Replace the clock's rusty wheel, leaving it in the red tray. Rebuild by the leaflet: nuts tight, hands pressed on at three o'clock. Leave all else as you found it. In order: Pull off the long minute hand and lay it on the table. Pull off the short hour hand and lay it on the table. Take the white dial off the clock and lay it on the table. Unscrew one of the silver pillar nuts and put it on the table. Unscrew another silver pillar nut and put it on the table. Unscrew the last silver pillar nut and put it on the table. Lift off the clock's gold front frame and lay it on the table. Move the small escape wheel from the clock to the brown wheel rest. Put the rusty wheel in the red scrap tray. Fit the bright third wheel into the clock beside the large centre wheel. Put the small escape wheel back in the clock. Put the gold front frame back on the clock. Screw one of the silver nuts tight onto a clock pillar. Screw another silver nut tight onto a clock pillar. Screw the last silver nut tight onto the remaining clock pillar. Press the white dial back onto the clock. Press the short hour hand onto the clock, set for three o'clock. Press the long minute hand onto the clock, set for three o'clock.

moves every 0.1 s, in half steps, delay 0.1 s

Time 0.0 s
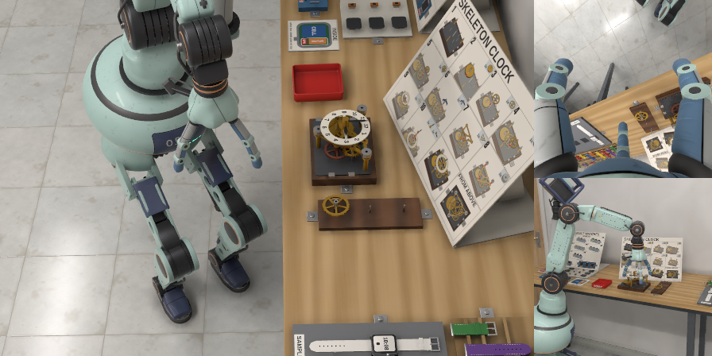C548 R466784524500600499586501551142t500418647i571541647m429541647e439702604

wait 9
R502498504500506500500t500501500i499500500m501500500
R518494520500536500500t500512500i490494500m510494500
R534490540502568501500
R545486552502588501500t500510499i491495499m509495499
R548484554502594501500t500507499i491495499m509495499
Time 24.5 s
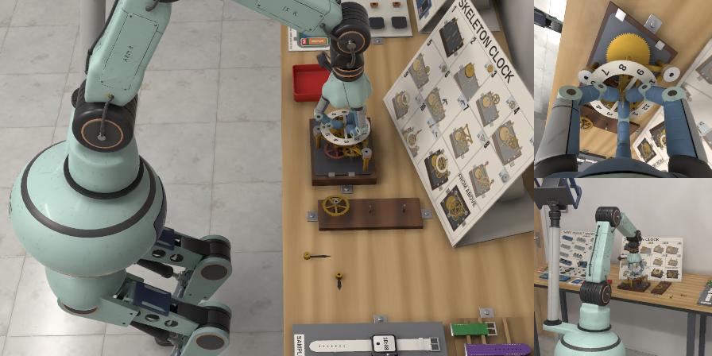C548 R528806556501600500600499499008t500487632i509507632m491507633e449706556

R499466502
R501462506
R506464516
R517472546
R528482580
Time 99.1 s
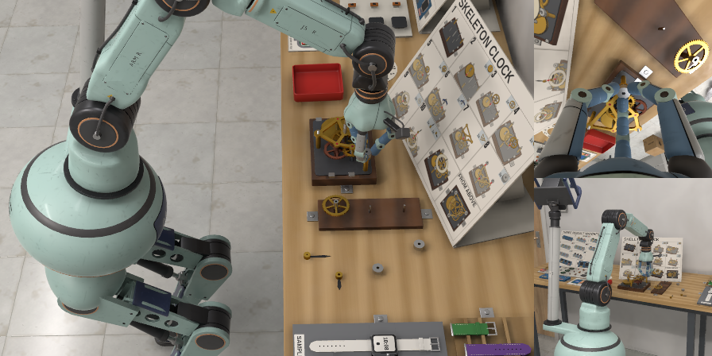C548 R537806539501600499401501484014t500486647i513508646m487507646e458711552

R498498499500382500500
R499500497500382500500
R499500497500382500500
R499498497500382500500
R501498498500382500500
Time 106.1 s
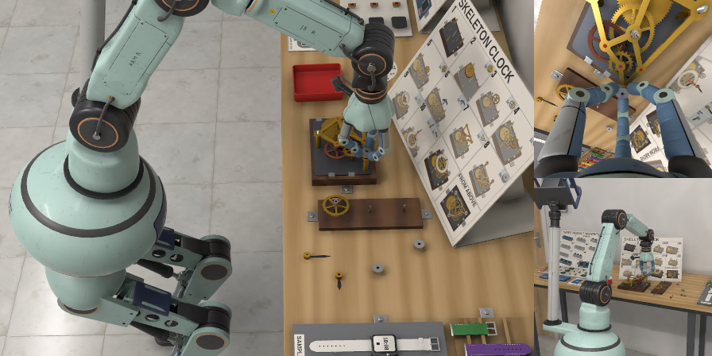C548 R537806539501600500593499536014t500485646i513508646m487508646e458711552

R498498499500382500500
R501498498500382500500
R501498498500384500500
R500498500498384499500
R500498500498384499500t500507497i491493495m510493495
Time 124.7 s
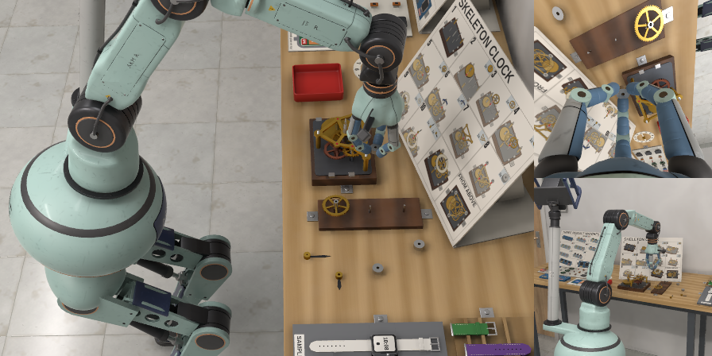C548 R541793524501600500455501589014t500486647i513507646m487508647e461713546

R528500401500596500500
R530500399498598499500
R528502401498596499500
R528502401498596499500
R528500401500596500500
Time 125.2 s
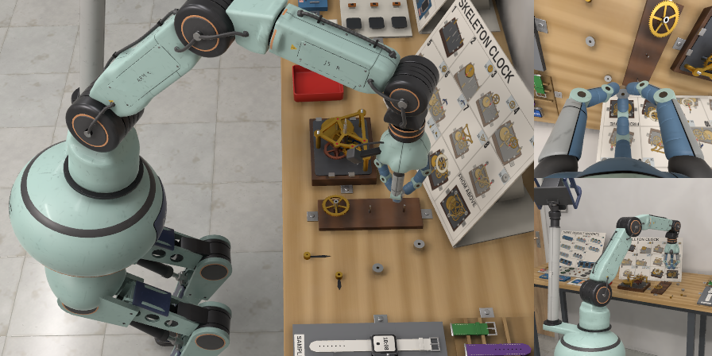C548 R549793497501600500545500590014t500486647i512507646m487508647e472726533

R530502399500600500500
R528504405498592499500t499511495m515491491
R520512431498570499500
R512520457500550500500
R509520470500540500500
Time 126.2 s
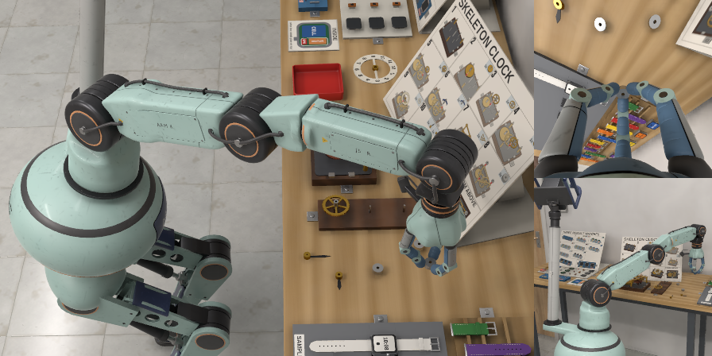C548 R558802466501600500600499490014t500486647i513507646m487508647e485758512

R502558497500556500500
R502568497500564500500
R501568498500560500500
R500550500500536500500
R500530500498512499500t499507497i492497496m511494494
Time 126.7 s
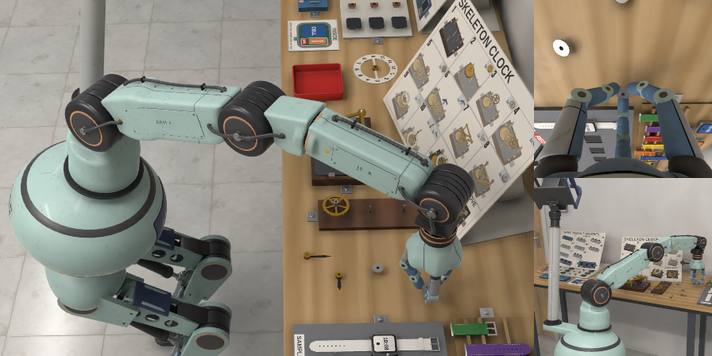C548 R558819466500600500581500441014t500486647i513507646m487508647e485757513

R500514500t500502499i498499499m503498499
R500502500500500500500t500498500i501501500m499501500
R500502500t500496500i503502500m497502500
Rt500493500i505503500m494503500
Rt500493500i507504500m493503500
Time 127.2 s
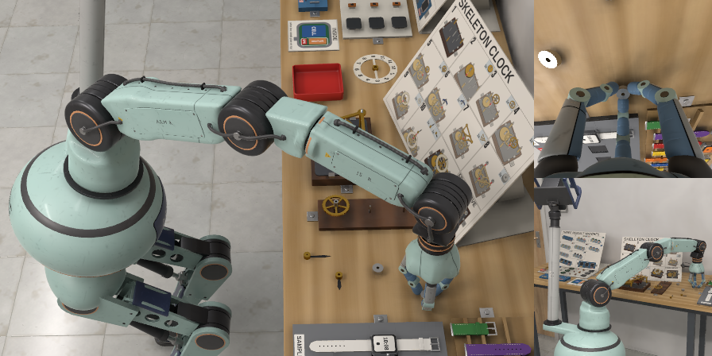C548 R558822466501600499579499439019t500483647i515509646m485509647e485756513

Ri504502500
Rt500496500m495502500
hold
hold
Rt500502499i498499499m501500499
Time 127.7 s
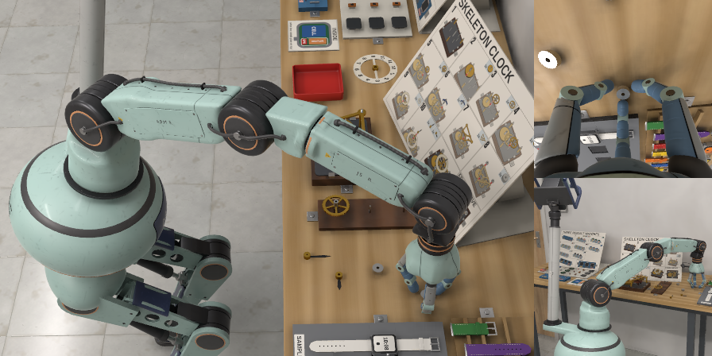C548 R558822466500600499579499439032t500476647i520511646m479512646e485756513

Rt500507498i493496497m508496497
Rt500511496i488493495m513493495
Rt500510497i489493495m513493495
Rt500496502i506503503m496503503
Rt500493503i508505504m493504504
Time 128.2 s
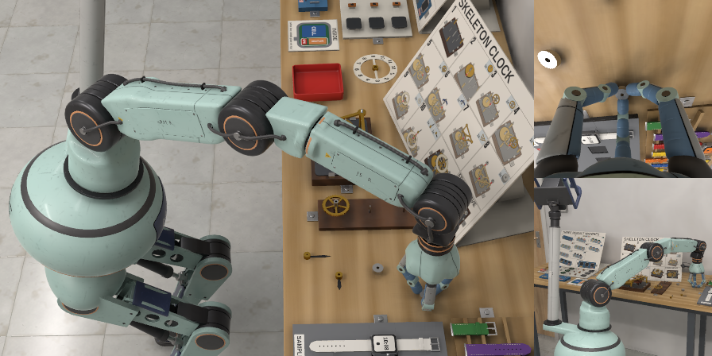C548 R558822466500600500579499439017t500483645i513507644m486508644e485756513

Rt500492503i509506504m492504504
R500492500500498500500t500490501i510506501m490505501
R500466500500492500500t500481500i520512500m479512500
R500436500500484500500t500472499i526515499m473516499
R500414500500470500500t500476499i522513499
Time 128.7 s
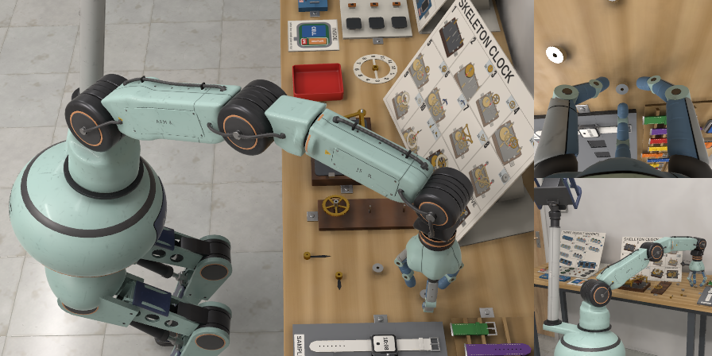C548 R558815466501600499583499444066t500459647i536520647m464521647e485756513

R498404506500456500500i513507499
R490412525500452500500i505503500
R484424545500454500500t500498500
R478450565500458500500
R476480575502460501500
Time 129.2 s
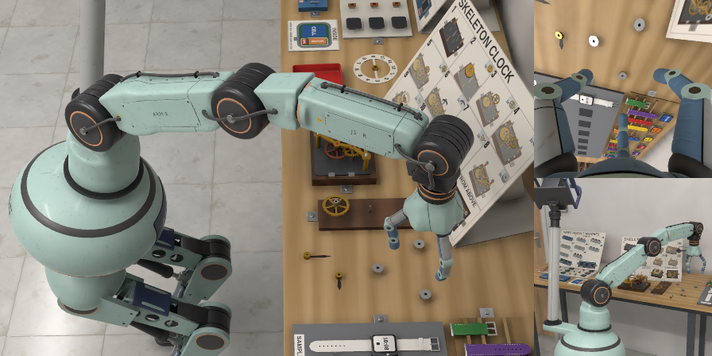C548 R555794475501600499598499483095t500445646i548528647m452528646e481742519

R472494585502458501500
R470496591500456500500
R468498597500454500500
R467500599500452500500
R467500599501452503500
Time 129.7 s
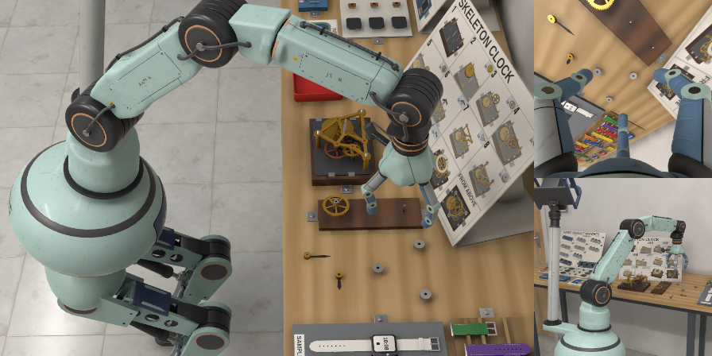C548 R547793500502600499597499526095t500445646i548528647m452528646e468720537

R468498597501454503500
R468500597502452501500
R468500597502452501500
R468500597502454501500
R468500597500454500500
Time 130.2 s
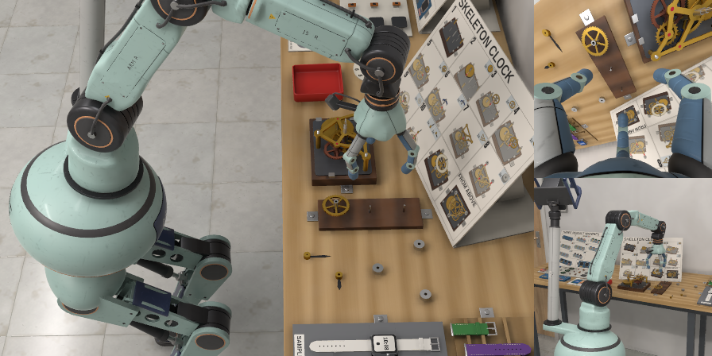C548 R537793529501600499573500569095t500445646i548528647m452528646e456710549

R468500597500452500500
R467500599502452501500
R470514591502454501500
R473534583502454501500
R481546557502462501500
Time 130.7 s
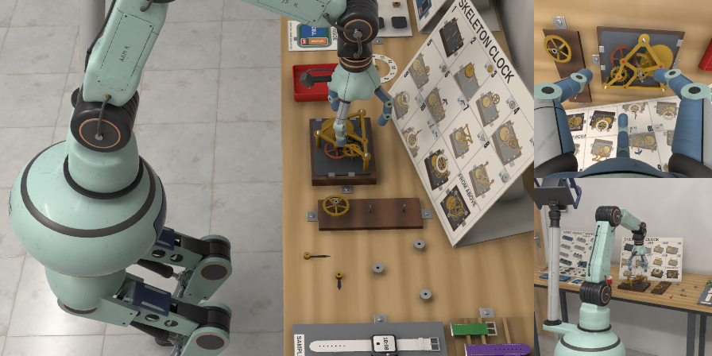C548 R529797553501600499538500592095t500445646i548528647m452528646e448705556

R492550526502474501500
R497550508502484501500
R499542502t500503500i498499500m502498500
R500526500t500506500i496498500m505497500
Rt500505500
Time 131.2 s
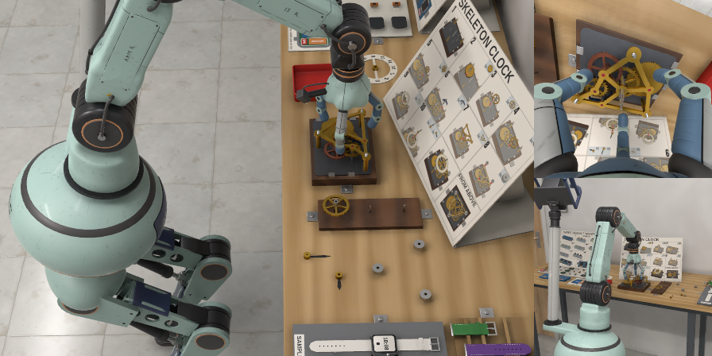C548 R528809556500600500526500597091t500447646i547527647m454527646e451707556

Rt500505500i496498500m505497500
R500500500t500505500i496498500m505497500
Ri496498500
Rt500505500i496498500m500500501
Rt500499500i496497500m499500500
Rt500499500i496497500
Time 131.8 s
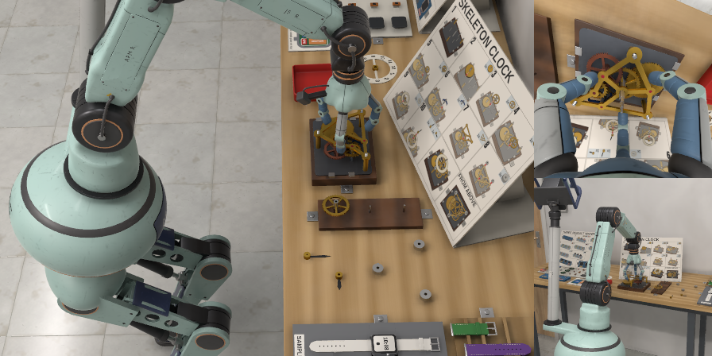C548 R528809556501600500526500597080t500452647i540523647m457524647e451707556

Rt500503499m505497499
Rt500509499i492496499m510495499
Rt500513498i488493497m514492498
Ri487493497
hold
Ri488492498
Rm513493498
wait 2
R500492500
R500484500
R500478500
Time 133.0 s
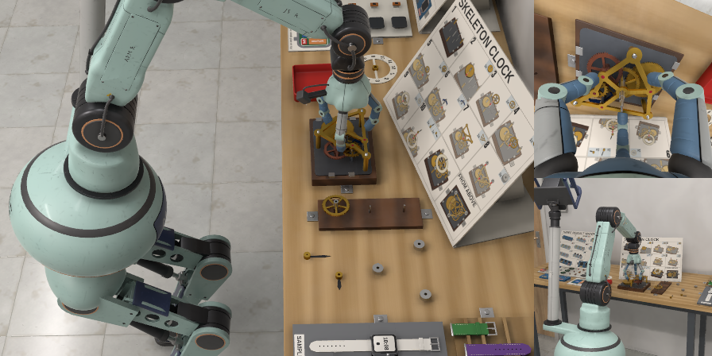C548 R528807556501600500526500597076t500455646i540523647m459523646e450707556

R500476500
R500464500
R500448500
R506444477
R517452446
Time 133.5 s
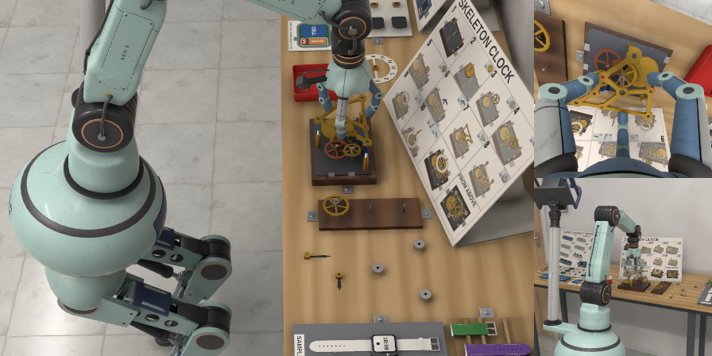C548 R529796554501600500526500597076t500455646i540523647m459523646e447705556

R525472420
R529490404
R530498395
R530500395
R531500393
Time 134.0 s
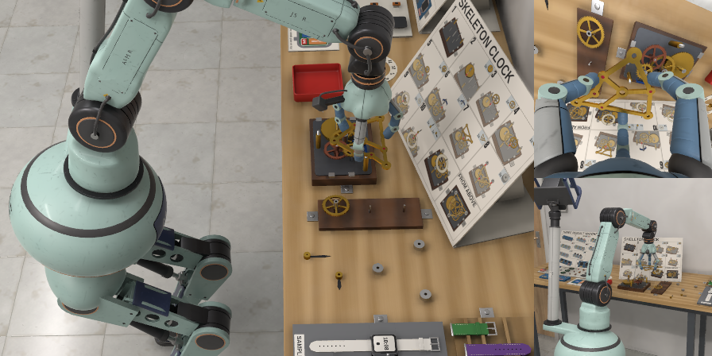C548 R536792528500600500526500597076t500455646i540523647m459523646e455709549

R530500395
R530500395
R531500393
R531502393
R530502395
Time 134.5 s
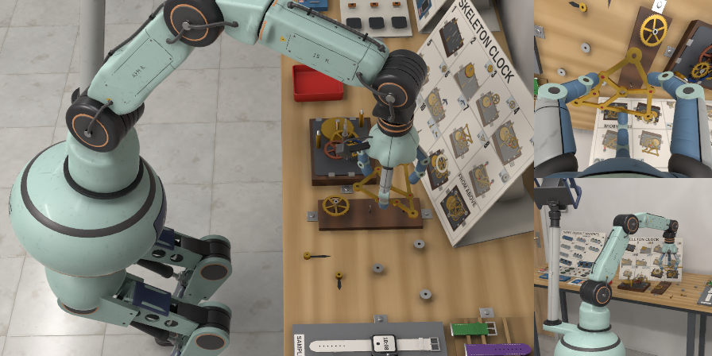C548 R545792499500600500526500597076t500455646i540523647m459523646e467720536

R528518405
R525544420m512492498
R516572448
R506594480
R501594498
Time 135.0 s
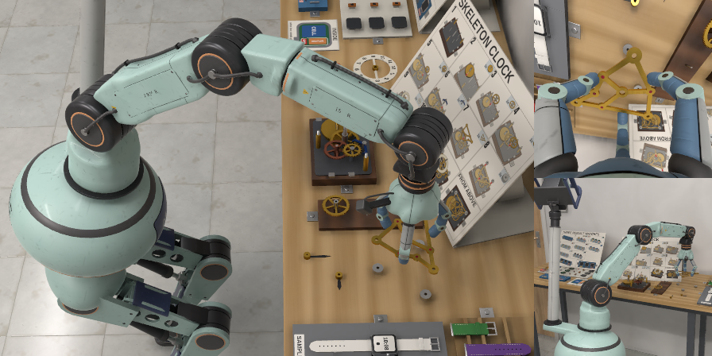C548 R550807481500600500526500597076t500455646i540523647m459523646e476733525

R501580503
R499556502
R499538502t500509499i489493498m511493498
R499520502t500504499i495497499m505497499
Rt500499500i501500500m499500500
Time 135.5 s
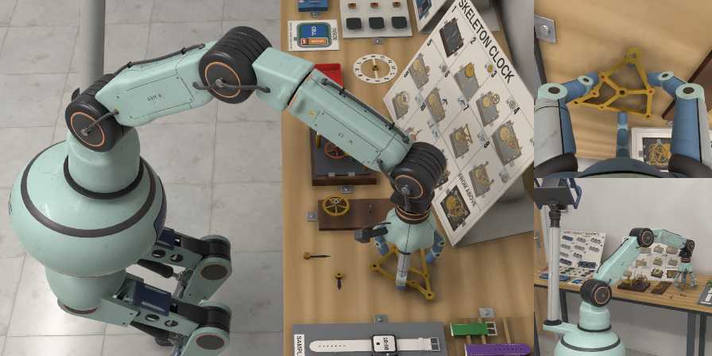C548 R550821481500600499526500597076t500454646i540523647m459523646e478736524

Rt500497500i502501500m498501500
Rt500496500i504502500m496502500
Rt500493500i507504500m494504500
Ri505503500m496503500
Rm498502500
hold
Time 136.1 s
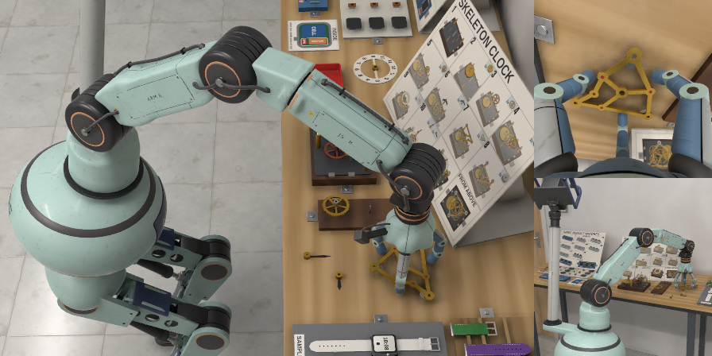C548 R550821481500600499526501597092t500446646i547527647m453527646e478736524

hold
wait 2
R500466500
R500432500501502498500
R500414500501506498500
R499410502500506500500
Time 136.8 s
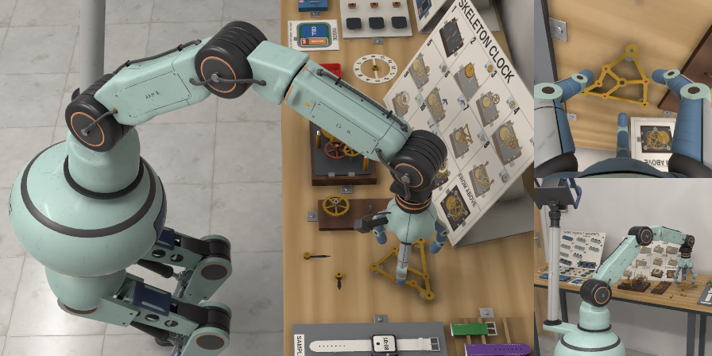C548 R550809481501600500528500596092t500446646i547527647m453527646e476733525

R492410512499506502500
R480422525500506500500
R464450550500506500500
R452482567502506501500
R451494568502506501500
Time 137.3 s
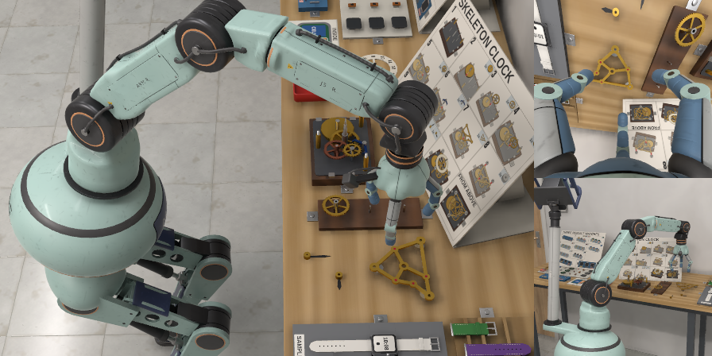C548 R541792493501600499534500594092t500446646i547527647m453527646e467720533

R459498557502506501500
R478500533
hold
R500502500
hold
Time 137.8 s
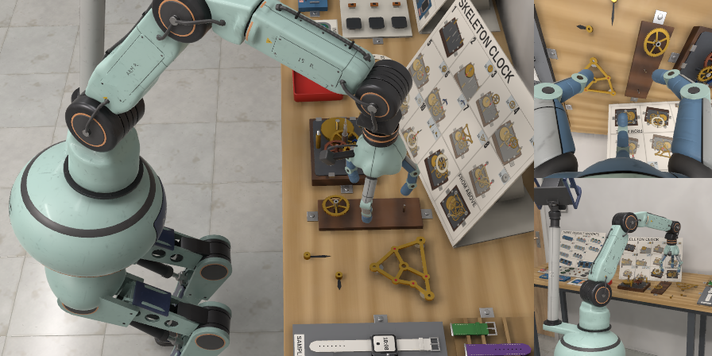C548 R537792499501600500536500593092t500446646i547527647m453527646e461715539

hold
Rt500496501i504502501m497502501
Rt500487503i512507502m489507502
Rt500481502i519511501m481511501
Rt500479499i520512499m480512499
Rt500487498
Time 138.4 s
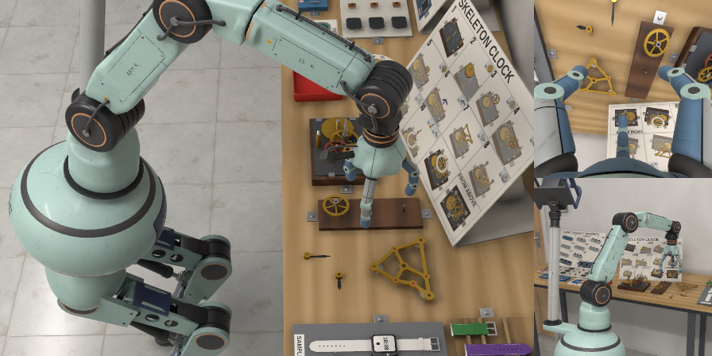C548 R537792499501600500536500593125t500430649i562535649m439535648e461715539

Rt500491498
Rt500496499
hold
R499500504t500506501i495497500m505497500
R497502522t500514500i489494500m510494500
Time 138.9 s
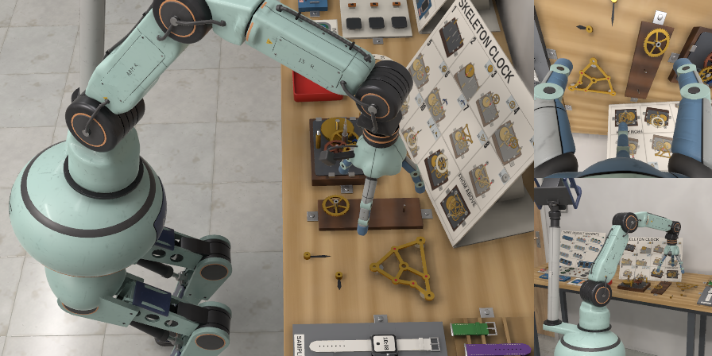C548 R537792499501600500536500593142t500418646i571541647m430541647e461715539

R495502543m510494500
R494502552499500497500t500509499i491495499m509495499
R493502553t500505500i491495500m509495500
R492504550501500498500t500504500i491494500m510494500
R492504550501500498500t500505500i490494500m510494500
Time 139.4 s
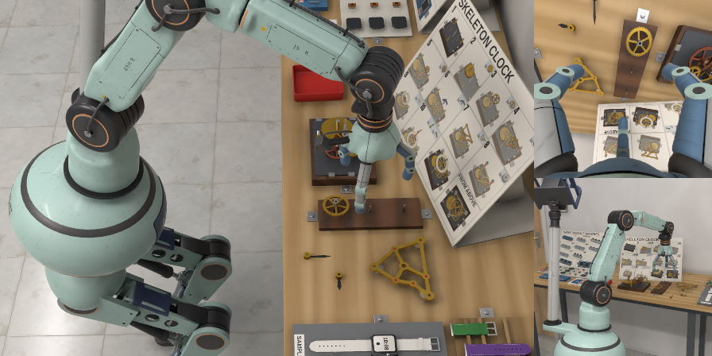C548 R535793513502600500536499593110t500435647i554531647m447531647e456711545

R493502553501500498500t500506500i490494500m510494500
R493504553501500498500t500508500i490494500m510494500
R493504553t500508500i490494500m510494499
R491504552501500498500t500509500i490494496m510494495
R492502550t500509500i490494491m510494490
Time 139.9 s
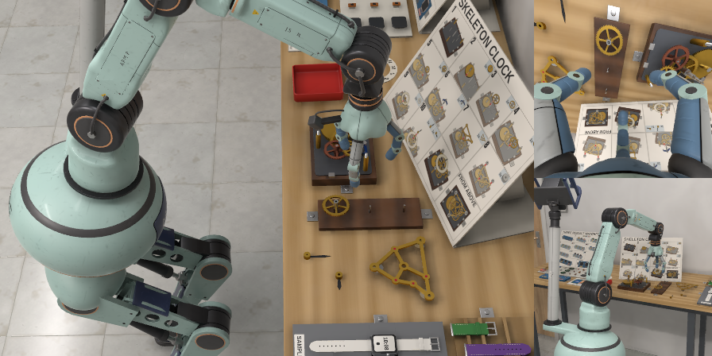C548 R533794528504600500536498593079t500446647i539522646m462522645e451707550

R494504552501500498500t500509500i489494487m511494488
R494504552t500511495i490495490m510494491
R493504553502500497500t500512491i490495494m510495495
R491504552t500512488i491495498m509495498
R493502546t500512490i489493499m511493499
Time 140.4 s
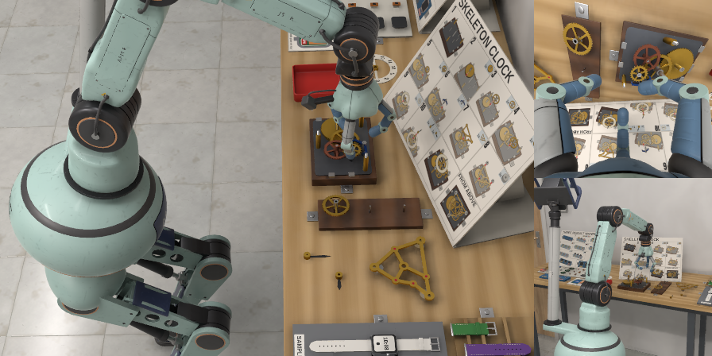C548 R532795541506600501536497593046t500462640i524514633m477514633e447705554

R497502529t500509495i491494500m505497500
Rt500507498i495497500m505497500
Rt500505500i497498500m503498500
Rt500505500i498499500m503498500
Rt500505500
